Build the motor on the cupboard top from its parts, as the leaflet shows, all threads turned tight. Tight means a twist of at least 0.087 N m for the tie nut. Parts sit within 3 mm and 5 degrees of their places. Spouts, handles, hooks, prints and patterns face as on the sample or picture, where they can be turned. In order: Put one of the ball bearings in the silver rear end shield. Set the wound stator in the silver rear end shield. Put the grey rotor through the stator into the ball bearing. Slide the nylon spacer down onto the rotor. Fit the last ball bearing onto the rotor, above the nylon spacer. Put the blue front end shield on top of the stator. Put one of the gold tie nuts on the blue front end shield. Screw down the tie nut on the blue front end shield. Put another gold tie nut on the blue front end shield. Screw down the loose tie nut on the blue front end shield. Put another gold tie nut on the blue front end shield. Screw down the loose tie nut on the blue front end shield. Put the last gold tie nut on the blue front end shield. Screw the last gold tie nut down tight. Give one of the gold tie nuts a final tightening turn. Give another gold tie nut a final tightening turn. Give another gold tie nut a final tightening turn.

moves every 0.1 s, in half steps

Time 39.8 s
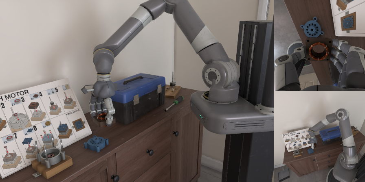C518 R457608494493600496447500585075t500448676i530546678m500546678r470546678e540484526

R435460431500484500500
R433462431500484500500
R435462431500484502500
R437458431500482502500
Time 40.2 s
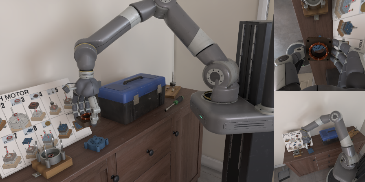C518 R442601478494600495437500578075t500448676i530546678m500546678r470546678e529489521

R439452433500482502500
R436452435500484502500e453528467
R438454435500486500500
R440458435500488500500
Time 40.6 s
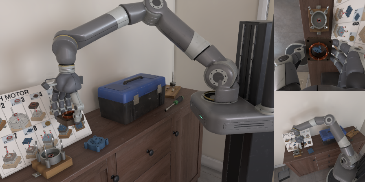C518 R428592463496600495428500569075t500448676i530546678m500546678r470546678e518496512

R446470442500490502500
R455486453500492502500
R471504471
R485516486500498502500
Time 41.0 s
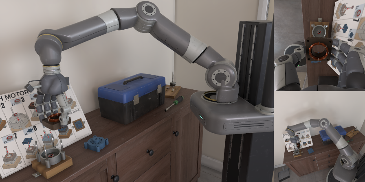C518 R419591454496600495425500566075t500448676i530546678m500546678r470546678e509502503

R496510496
hold
hold
hold
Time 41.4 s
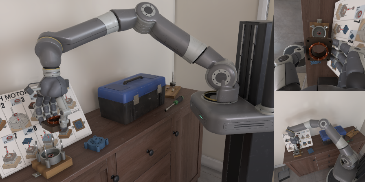C518 R419593454495600495424499565075t500448676i530546678m500546678r470546678e508503503

hold
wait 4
R488500485
R473508467
R470516461500500498500
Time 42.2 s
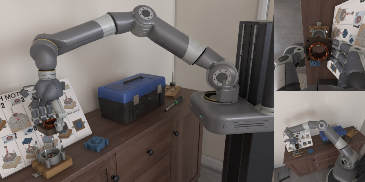C518 R415595449495600495424500565075t500448676i530546678m500546678r470546678e505506500

R475516469
R488512485
R496512496
R502514500
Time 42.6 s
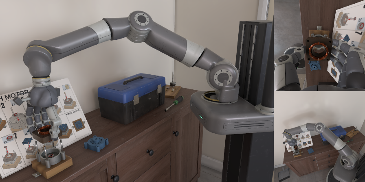C518 R413599446496600495424500565075t500448676i530546678m500546678r470546678e501511495

R502514502e495510512
R502510502e493510509
R502508500e498504504
R502506498e498502500
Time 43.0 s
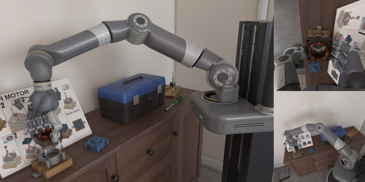C518 R413603446496600495424500565075t500448676i530546678m500546678r470546678e500513497

R502504500e496504502
Re498500500
hold
hold
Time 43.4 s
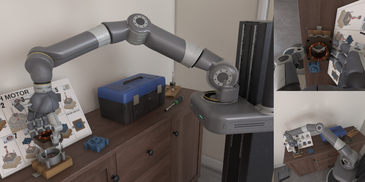C518 R413604446496600495424500565075t500448676i530546678m500546678r470546678e500514497

hold
R500510500
R500526500
R502534500
R502532502
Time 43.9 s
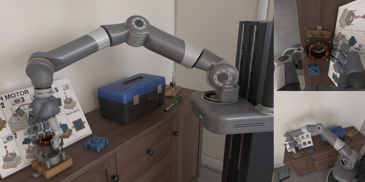C518 R412610446496600495424500565075t500448676i530546678m500546678r470546678e499516497

R502528502
R502522500
R502516500
R502508500
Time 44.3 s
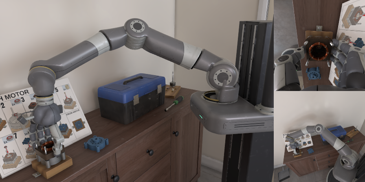C518 R413616446496600495424500565075t500448676i530546678m500546678r470546678e498519497

hold
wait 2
R500500500t500513498i500493499m500493499r500492499
Rt500501500i500500501m500500501r500500501
Rt500499500i500502500m500502500r500502500
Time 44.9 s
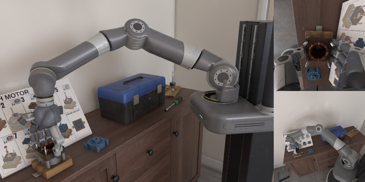C518 R413617446495600495424500565078t500446676i530547678m500547678r470547678e498519497

Rt500498500i500503500m500503500r500503500
Rt500497500i500504500m500504500r500504500
Rt500493500i500509500m500509500r500509500
Rt500493500
Rt500497500
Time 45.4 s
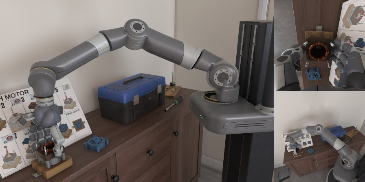C518 R413617446495600495424500565091t500441676i530555678m500555678r470555678e498519497

hold
hold
R500494500
R500482500
R500464500
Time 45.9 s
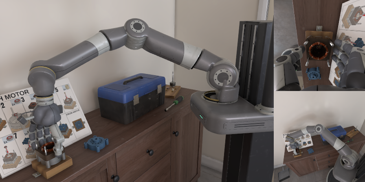C518 R413615446495600495424500566094t500440676i530557678m500557678r470557678e498518497

R502444500
R502432500
R500430500e512478499
R500446500
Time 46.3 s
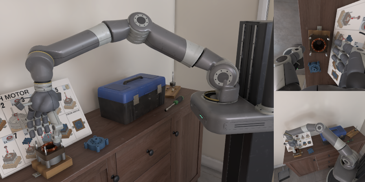C518 R413601446495600495424500565094t500440676i530557678m500557678r470557678e501512496

R500476502
hold
hold
hold
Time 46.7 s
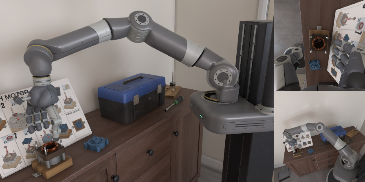C518 R413598446496600495424500565094t500440676i530557678m500557678r470557678e501512496

hold
hold
hold
R498500500
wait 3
Rt500499501i500504500m500502501r500504500
Rt500490503i500516500m500510502r500516500
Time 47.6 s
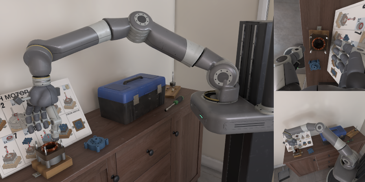C518 R412598446496600495424500565095t500440676i530558678m500558678r470558678e501512496

Rt500483503i500544493m500521502r500544493
Rt500474500i500551487m500527499r500551487
Rt500477498i500544482m500522498r500544482
Rt500484497i500527484r500527484
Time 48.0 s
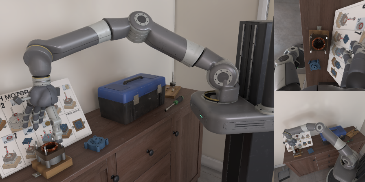C518 R412598446496600495424500565147t500415678i530611667m500586679r470611667e501512496

Rt500493498i500514490r500514490
Rt500496499
hold
R504492502t500508500m500492500
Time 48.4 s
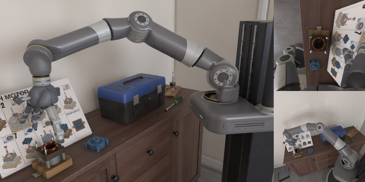C518 R412598446496600495424500565152t500407676i530625657m500591678r470624657e501512496

R507476509t500512500m500488500
R519462526498504500500t500511500m500489500
R539458552498510500500t500509499m500490499
R550456576498514504500t500508499m500489499
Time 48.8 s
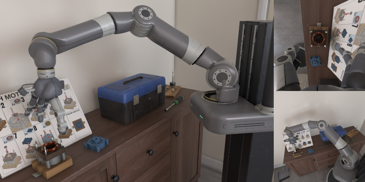C518 R417591452495600494427500568132t500421676i530625657m500576678r470624657e507504501

R559454587495516508500t500507500m500489500
R563456587495518512500t500506500m500488500e593428568
R562460583497520514500t500507500m500488500e601432557
R558462578496518516500t500507500m500488500
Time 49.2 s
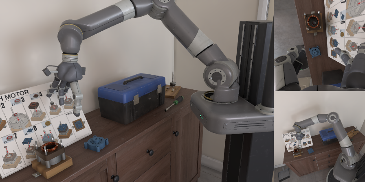C518 R430582471484599493437496578109t500429676i530625657m500561678r470624657e528488516

R555466574496518518500t500508499m500488500
R551470570496518518500t500509499m500488498
R549472567496518516500t500509499m500488493e602448483
R549474567496520516500t500509500m500488488e604444449
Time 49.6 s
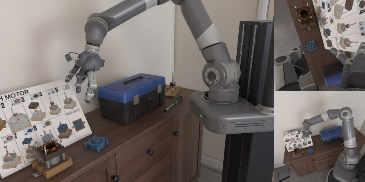C518 R442575488470595493450490586084t500438676i530625657m500545675r470624657e552475517

R551474568498520518500t500510501m500487485e597448422
R549476567498520516500t500510500m500489489e584458408
R547480565497520512500t500510498m500490494e567470400
R547482567497522512500t500511490m500491498
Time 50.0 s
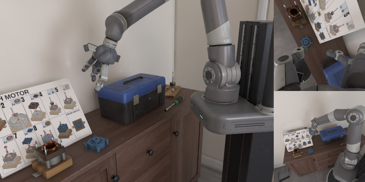C518 R452570503457590497465486593058t500449675i530625657m500530660r470624657e571465497

R553480574499524510500t500512486m500494500
R560482583497526508500t500512485m500495500
R562484585495528506500t500511490m500495500
R565488591496530502500t500508495
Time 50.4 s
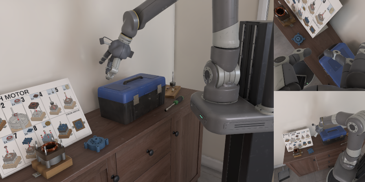C518 R465565521451587505486487598035t500465659i530625657m500523660r470624657e579464477

R567494593496532500500t500506499
R565498593496532500500t500505500
R565500593496532502500t500507501
R565500593498532502500
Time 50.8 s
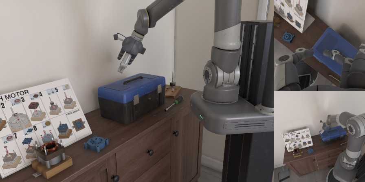C518 R480564542452587513510491599025t500472658i530625657m500521660r470624657e580464473

R567500591498532500500t500505500
R565500593498534500500t500501499m500497499
R564500595498534500500t500503498i500497503m500492497r500497502
R565500593498534502500t500501499i500499500m500498499r500500499
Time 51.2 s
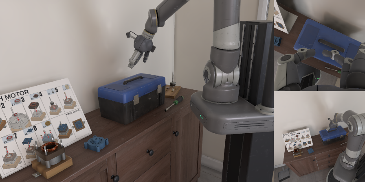C518 R495564563456587523535493593018t500476657i530624658m500518659r470623659e580464476

R565500593498534502500t500501501i500501499m500503501r500502498
R565500593498532500500i500502498
R565502593498532500500
R565506593500534502500r500505496
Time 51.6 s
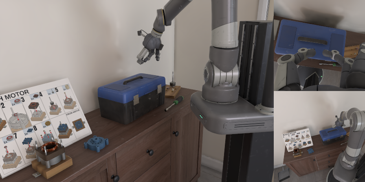C518 R509565585462587531557496582020t500477658i530624657m500520660r470622660e580463485

R565510593500532502500
R565514591500532500500r500502498
R563520593498532500500
R561524591498530500500
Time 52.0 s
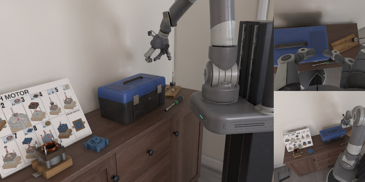C518 R524568606469587538576498565020t500477658i530625657m500520660r470625657e581464498

R563528591498530500500
R561530591498528500500
R559532591498528500500
R561536589500528500500
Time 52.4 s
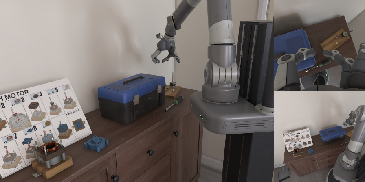C518 R538575626478588541588500547020t500477658i530625657m500520660r470625657e583468515

R559540587502524500500
R559542587502524500500
R559542589504524500500
R555544586504520500500
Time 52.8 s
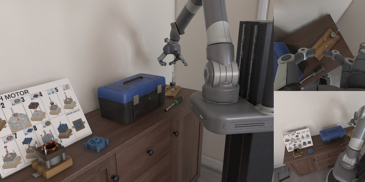C518 R552584646486588545596500529020t500477658i530625657m500520660r470625657e583475531

R556544584504518500500
R554542580506518501500
R545538567506514501500
R533534552504510500500
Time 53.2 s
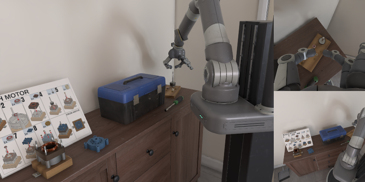C518 R565594664491587548599501517020t500477658i530625657m500520660r470625657e583484545

R519532532
R507530515502502498500
R500516504
R498504500
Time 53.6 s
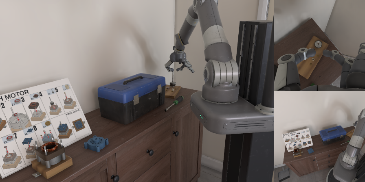C518 R567600668493587549599500514020t500477658i530625657m500520660r470625657e583488550

hold
hold
R494516515
R491532531500502500500
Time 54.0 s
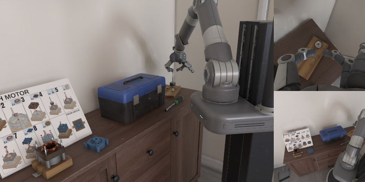C518 R567601670493587550599500514020t500477658i530625657m500520660r470625657e582490552

R493536531
R494526521
R497516512
R497514508
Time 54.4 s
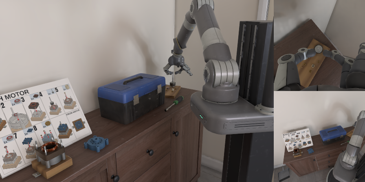C518 R566607675493587549599500513020t500477658i530625657m500520660r470625657e581495557

R499516508
R499516508
R499514508
R499514508
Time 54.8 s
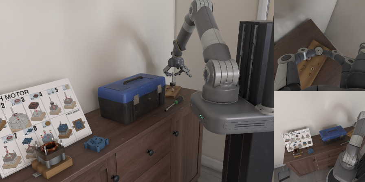C518 R565611677493587549599500513020t500477658i530625657m500520660r470625657e580498560

R499508506
R500502502
hold
hold
Rt500505499m500496500
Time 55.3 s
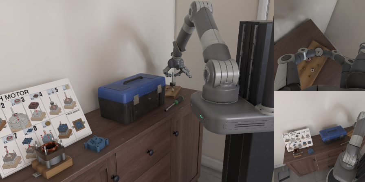C518 R565612678493587549599500513020t500477658i530625657m500520660r470625657e580499560

Rm500495500
Rt500505500
Rm500495500
Rt500503500m500495500
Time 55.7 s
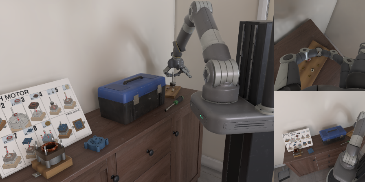C518 R565612678493587549599500513010t500482658i530625657m500515660r470625657e580499560

Rt500503500m500495500
Rt500504500m500495500
Rt500500499m500498499
Rt500503497i500495504m500493496r500495504
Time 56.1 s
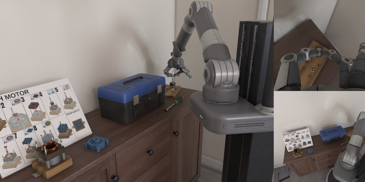C518 R565612678493587550599500513004t500484658i530625657m500512661r470625657e580499560

Rt500506495i500493506m500488492r500493506
R500498500t500508495i500492506m500487492r500493506
R500490500t500509496i500492506m500487493r500492506
R500482500i500492506r500492506
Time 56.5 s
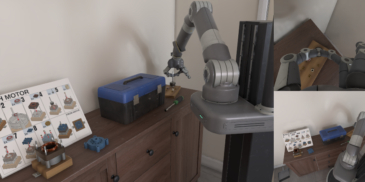C518 R565612678493587549599500513002t500484657i530616664m500510659r470617664e580499560

R500478500i500492505r500492506
R500476498i500492505r500492505
R500458498i500492505r500492505
R500444498i500492505r500493504
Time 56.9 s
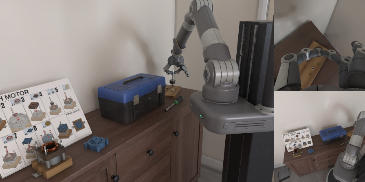C518 R565606678493587549599500513002t500485657i530606670m500510660r470606671e580496558

R500458500i500492505r500493504
Ri500492504
hold
Rr500497501
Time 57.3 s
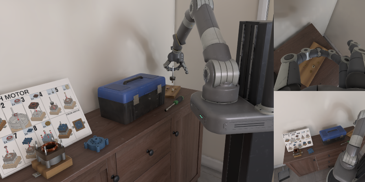C518 R565601678493587549599500513002t500485657i530597675m500510660r470600674e580495557

hold
Ri500498501r500497501
R497492494r500497501
R490478481500498500500
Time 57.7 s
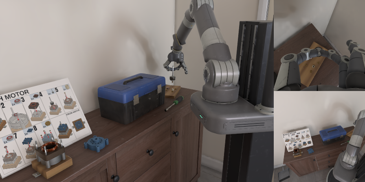C518 R565600677493587549599500513002t500485657i530595676m500510660r470596676e580494556

R478462463500496500500
R464452444500492500500
R453442429500490500500
R448436418500488500500e503444428
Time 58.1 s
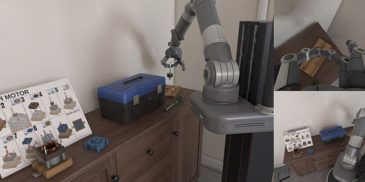C518 R558590666491586550598500519002t500485657i530594677m500510660r470595676e579484545

R445434414498486502500e508448424
R446432416498484500500e502452424
R444432416498482500500
R443434414498482500500
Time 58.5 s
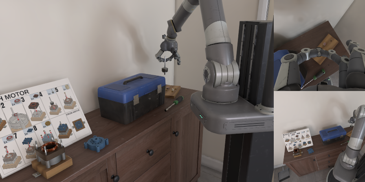C518 R545576647485586549595500530002t500485657i530594677m500510660r470595676e579473528

R445436412498482500500
R441438411498480500500
R439442411498478502500
R439446409498478502500
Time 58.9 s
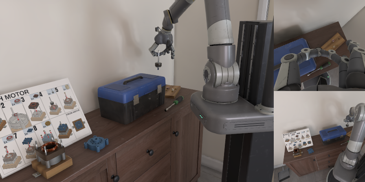C518 R532562628478586546590500544002t500485657i530594677m500510660r470595676e580466509

R439452407498478500500
R440456405498478500500
R436462405496476500500
R436468403496476500500
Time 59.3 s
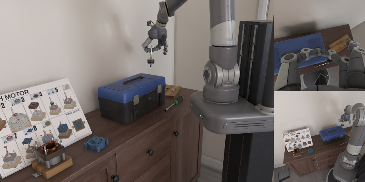C518 R519553607471586541581499559002t500485657i530594677m500510660r470595676e580464493

R434476403498476502500
R434484401498476502500
R434492399498474500500
R432496400498474500500e503502456
